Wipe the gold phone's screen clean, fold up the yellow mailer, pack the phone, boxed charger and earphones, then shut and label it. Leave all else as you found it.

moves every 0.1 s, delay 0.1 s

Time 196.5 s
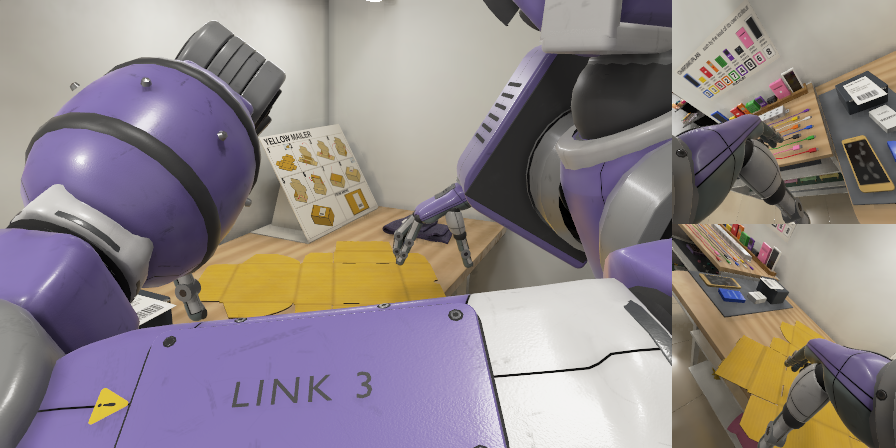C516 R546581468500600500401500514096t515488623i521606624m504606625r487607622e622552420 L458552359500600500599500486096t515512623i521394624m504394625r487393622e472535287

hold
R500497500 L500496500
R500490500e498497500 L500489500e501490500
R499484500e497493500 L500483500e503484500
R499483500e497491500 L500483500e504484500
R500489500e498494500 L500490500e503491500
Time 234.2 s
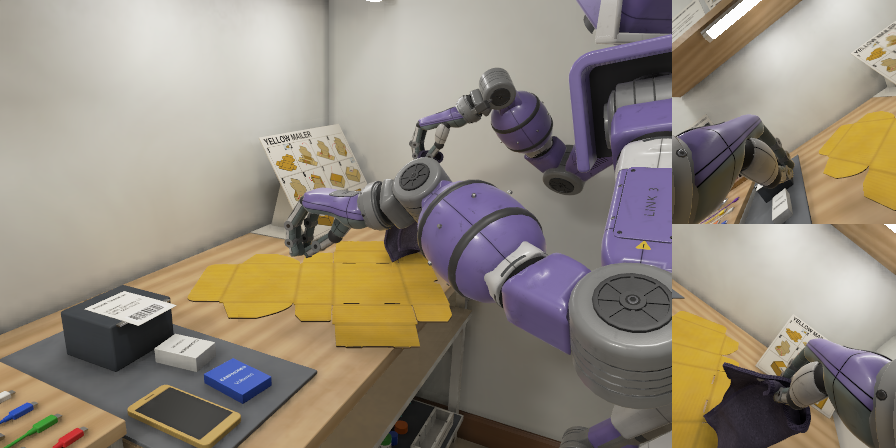C516 R554551554479597509413477544000t516542625i521558626m503556626r487549621e639557558 L492565438454585526574553458000t515459624i522449626m504450625r488449622e566554350

R527501547497505493500
R528502547497505493500
R528501547496506493500
R527502546496506493500
R523506543497506493500
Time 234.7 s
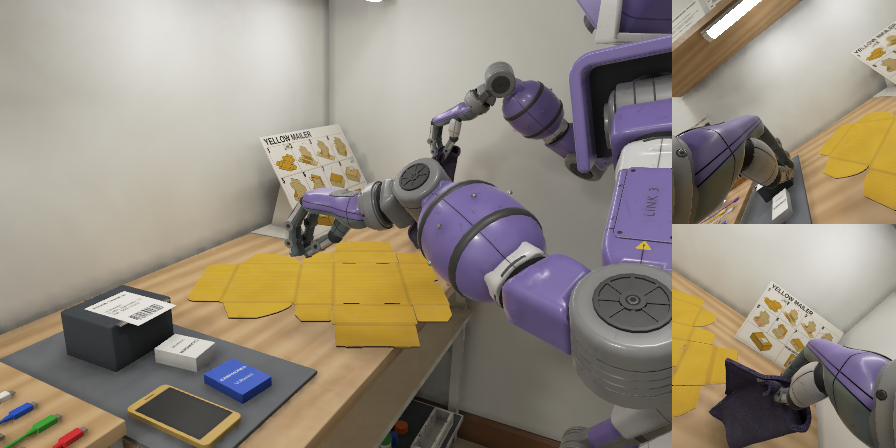C516 R569552580492600503416492554000t516542625i521558626m503556626r487549621e654550562 L492565438454585526574553458000t515459624i522449626m504450625r488449622e566554350

R519513540497506493500
R509525530
R499535519
R492540511
R489542508
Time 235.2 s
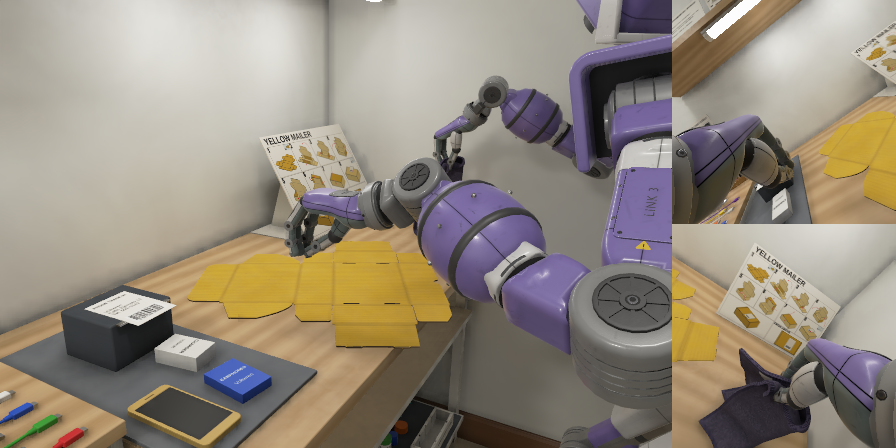C516 R575564596500600500419500559000t516542625i521558626m503556626r487549621e658548562 L492566438454585526574553458000t515459624i522449626m504450625r488449622e566554350

R486540507
R485537507
R483534508
R482533509
R482531509
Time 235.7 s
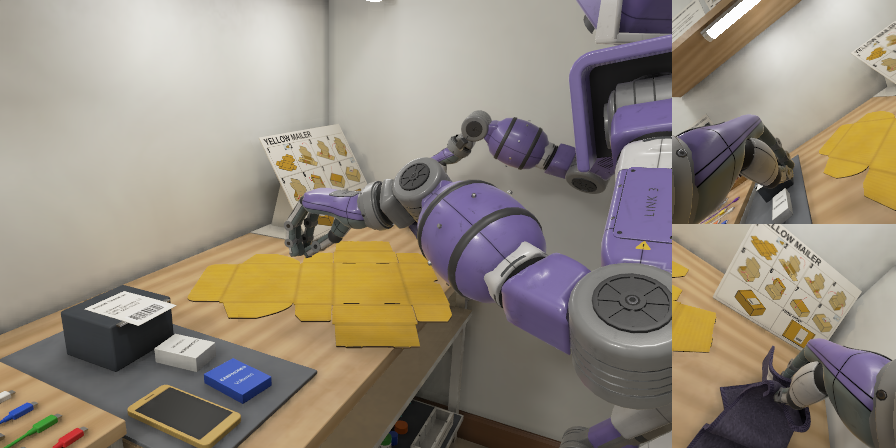C516 R567585601500600500419500559000t516542625i521558626m503556626r487549621e653557558 L492565438454585526574553458000t515459624i522449626m504450625r488449622e566554350

R482531509
R482531509
R483529508
R490519505
hold
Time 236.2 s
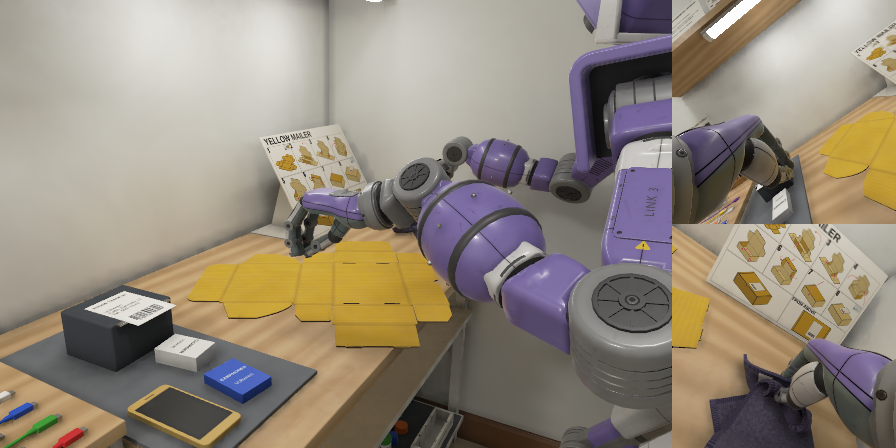C516 R558601605500600500419500559000t516542625i521558626m503556626r487549621e643562555 L492566438454585526574553458000t515459624i522449626m504450625r488449622e566554350

R500501500
hold
R498501501
R493500505
R488500510
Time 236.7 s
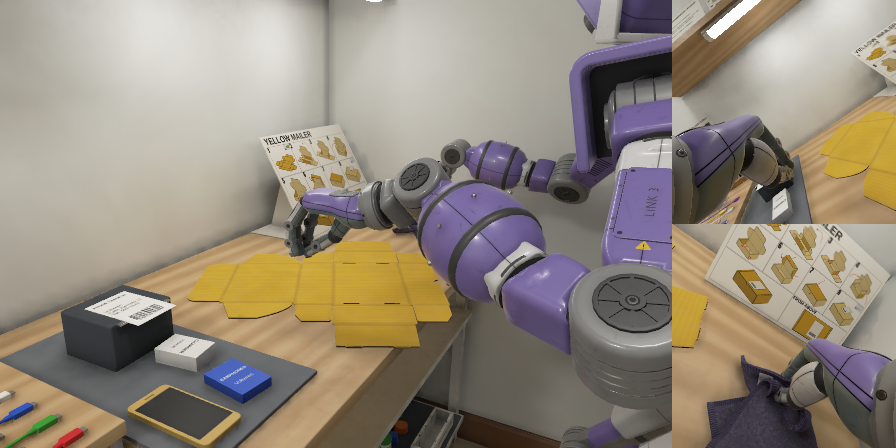C516 R557602606500600500419500559000t516542625i521558626m503556626r487549621e641562555 L492565438454585526574553458000t515459624i522449626m504450625r488449622e566554350

R486500512
R486500511
R491500507
hold
hold
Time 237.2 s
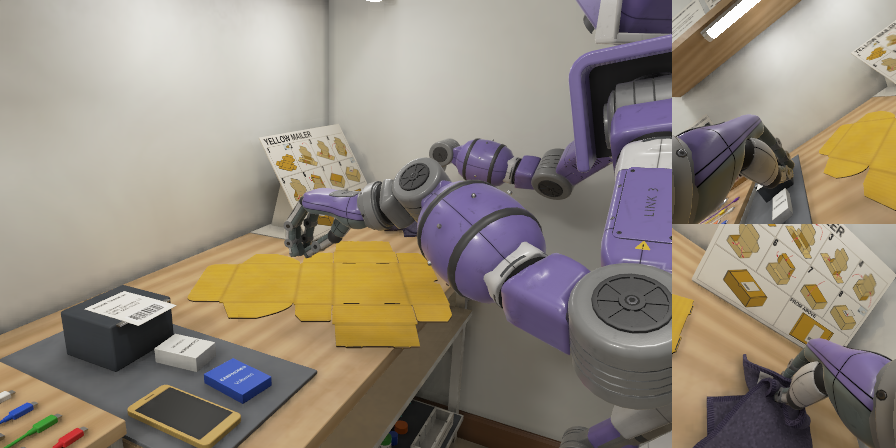C516 R551602611500600500419500559000t516542625i521558626m503556626r487549621e632559556 L492566438454585526574553458000t515459624i522449626m504450625r488449622e566554350

hold
Rt505539477i499475488r500501501
R500500501t502524488i499487494m501498497r499510502
Rt500491500i500511500m501517501r499523502
Rt499466500i501523500m501530500r500532501
Rt499461500i501529499m500528500r501529499
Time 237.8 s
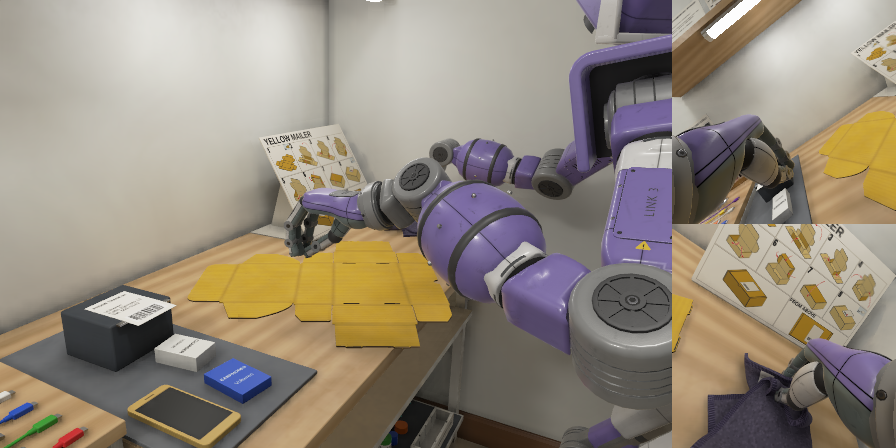C516 R551602611500600500419500559004t516542624i520561626m504560625r486559623e632559555 L492566438454585526574553458000t515459624i522449626m504450625r488449622e566554350

Rt499463498
Rt500476496i500509499r501508498
Rt500487497m500501500
Rt500503500i500499500
R500499500t500510502
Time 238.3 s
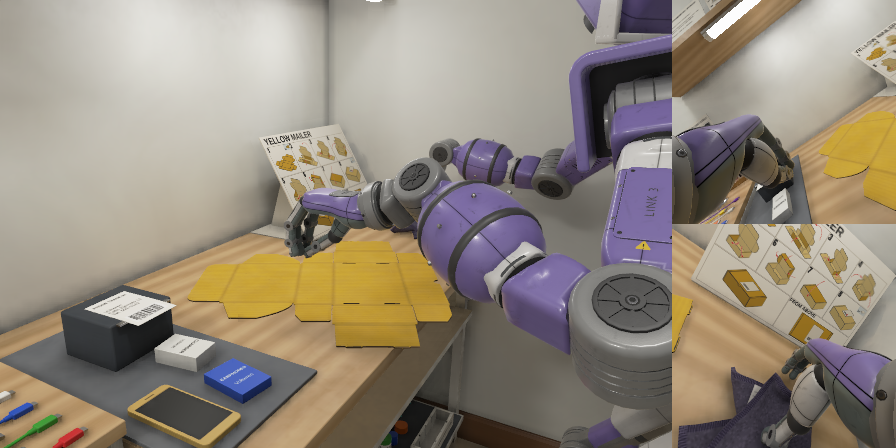C516 R551602611500600500419500559079t515495622i521589625m504588625r488588622e632559555 L492566438454585526574553458000t515459624i522449626m504450625r488449622e566554350

Rt500510502
R500499500
hold
R500499500
hold
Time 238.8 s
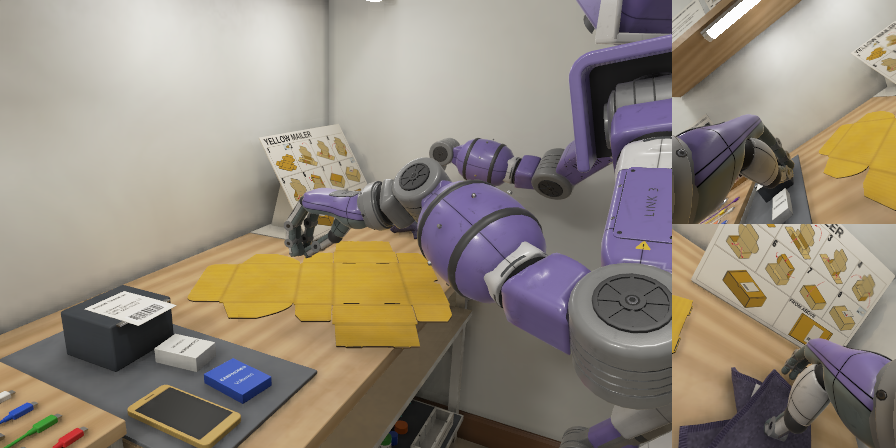C516 R551602611500600500419500559068t515505624i521588625m504588625r488589621e632559556 L492566438454585526574553458000t515459624i522449626m504450625r488449622e566554350

R500499500
R500496499 L500501501500499499500
R499477496 L501508504499496496500
R498459491 L501514508498492493500
R493460482499497499500 L501517510498490492500
